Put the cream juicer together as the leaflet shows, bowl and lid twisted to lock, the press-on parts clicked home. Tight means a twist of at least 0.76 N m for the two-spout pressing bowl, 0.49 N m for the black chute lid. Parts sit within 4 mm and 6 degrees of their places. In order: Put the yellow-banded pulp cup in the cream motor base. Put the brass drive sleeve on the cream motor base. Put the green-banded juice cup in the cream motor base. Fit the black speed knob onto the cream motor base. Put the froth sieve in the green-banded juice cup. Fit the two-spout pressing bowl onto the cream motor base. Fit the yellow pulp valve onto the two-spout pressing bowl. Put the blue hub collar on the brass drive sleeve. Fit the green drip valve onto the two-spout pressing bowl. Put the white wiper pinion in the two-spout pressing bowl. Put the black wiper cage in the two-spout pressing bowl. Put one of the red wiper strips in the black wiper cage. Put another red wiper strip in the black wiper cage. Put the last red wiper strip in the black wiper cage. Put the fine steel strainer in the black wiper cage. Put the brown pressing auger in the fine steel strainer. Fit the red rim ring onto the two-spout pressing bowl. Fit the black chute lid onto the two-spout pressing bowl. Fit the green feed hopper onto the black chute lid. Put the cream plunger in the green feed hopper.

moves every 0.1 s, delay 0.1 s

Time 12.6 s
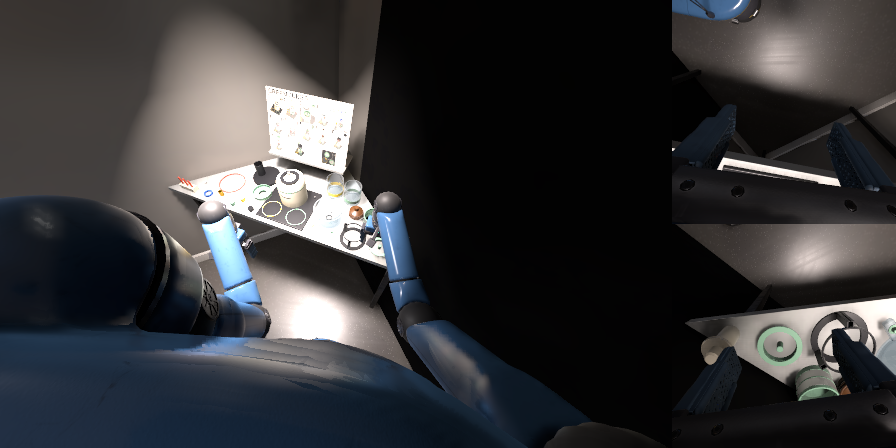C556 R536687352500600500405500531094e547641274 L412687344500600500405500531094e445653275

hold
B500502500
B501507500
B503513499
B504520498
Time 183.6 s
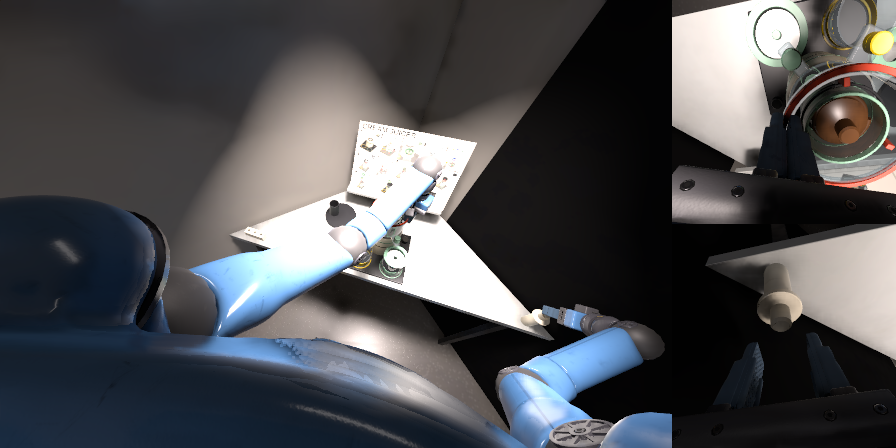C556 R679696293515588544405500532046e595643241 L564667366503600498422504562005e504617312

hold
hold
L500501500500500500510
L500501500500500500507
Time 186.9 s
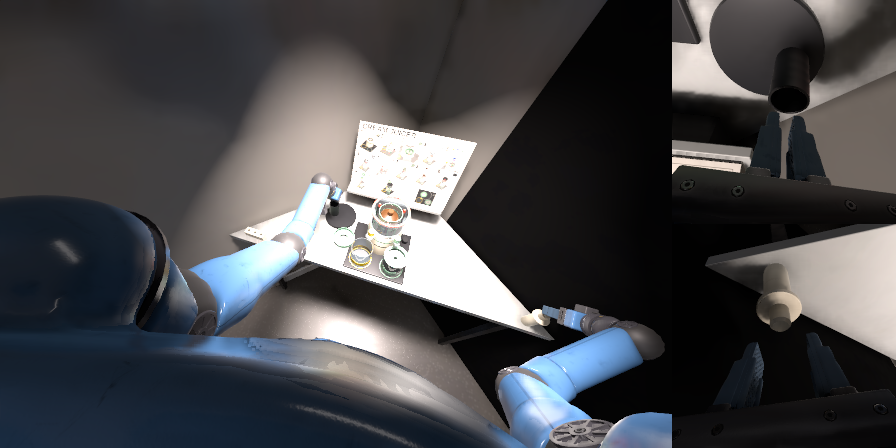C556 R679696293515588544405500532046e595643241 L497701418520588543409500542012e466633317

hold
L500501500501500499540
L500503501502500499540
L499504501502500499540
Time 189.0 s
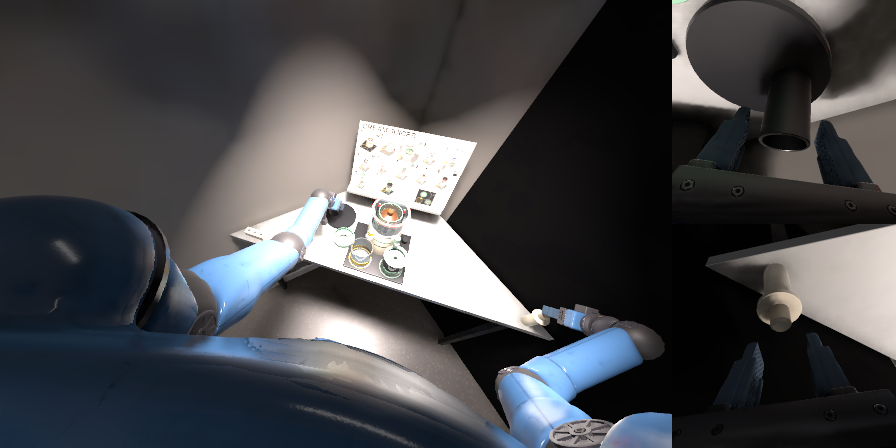C556 R679696293515588544405500532046e595643241 L497713419523583551408500540061e466633318

L499500499500500500460
L499500500500500500490
L498499500500500500490
L487497497500500500490
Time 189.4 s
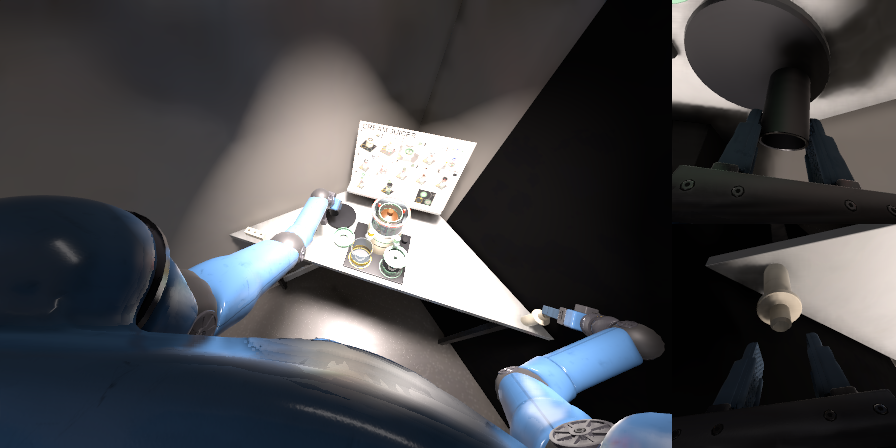C556 R679696293515588544405500532046e595643241 L497713419523583551408500540045e466633318

L477491495
L482476497
L494460498
L500450498
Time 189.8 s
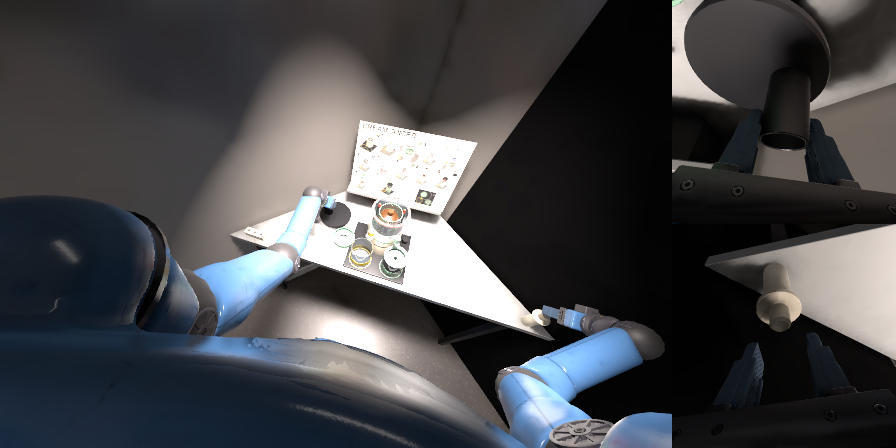C556 R679696293515588544405500532046e595643241 L490706418523583551408500540045e462638312

L502446497
L503445495
L504445493
L504446489500496500500
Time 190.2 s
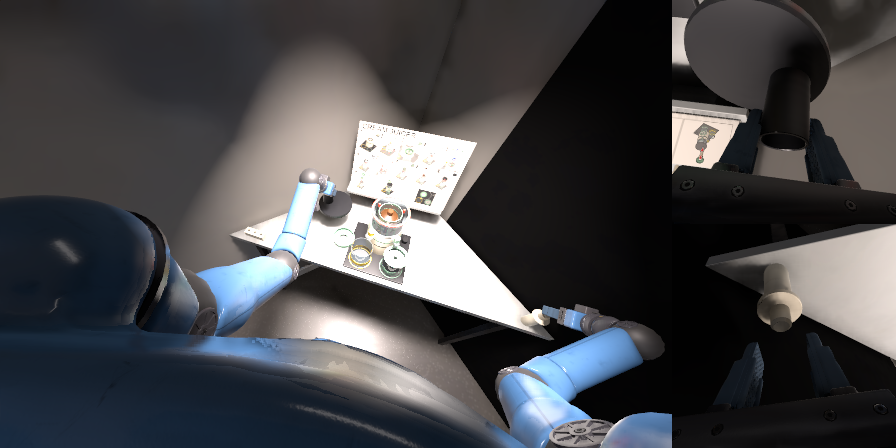C556 R679696293515588544405500532046e595643241 L491682416522583551408500540045e461641308

L505447485500492500500
L510451478500488500500
L515456472500486500500
L524462471500485500500
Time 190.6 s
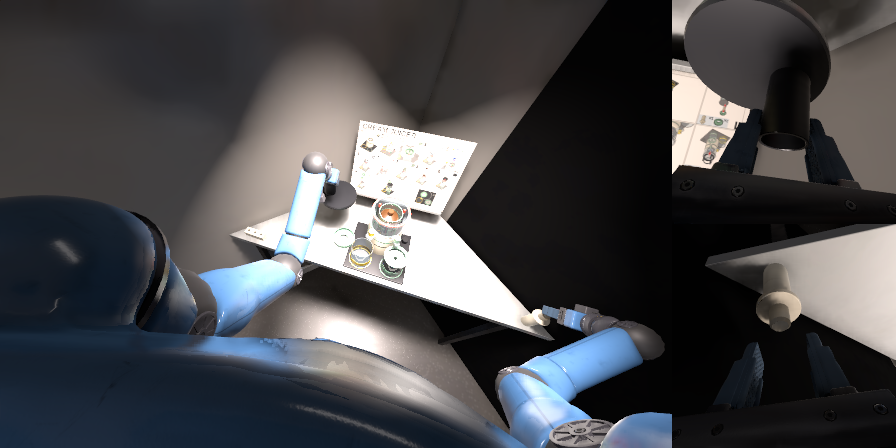C556 R679696293515588544405500532046e595643241 L494660407515583554404500527045e464642305

L532466473500484499500
L537469475500484499500
L540472476500485500500
L543474476500488500500
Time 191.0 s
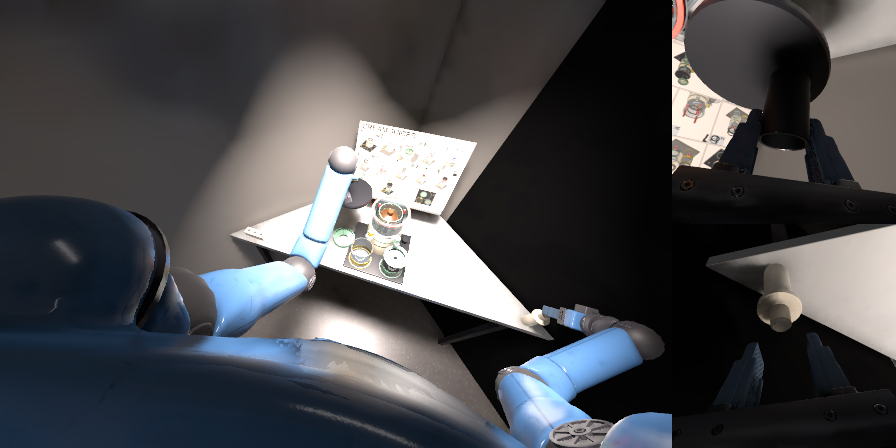C556 R679696293515588544405500532046e595643241 L508646396502583556400500503045e473641303

L544476476500492500500
L545481476500496500500
L546489476
L541504478
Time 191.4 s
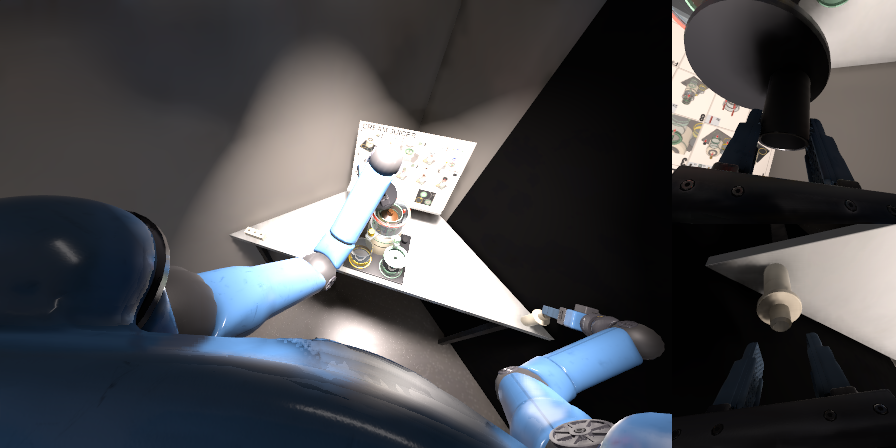C556 R679696293515588544405500532046e595643241 L528637385496583556400500493045e486636303

L533517482
L521530488
L511535494
L504523498
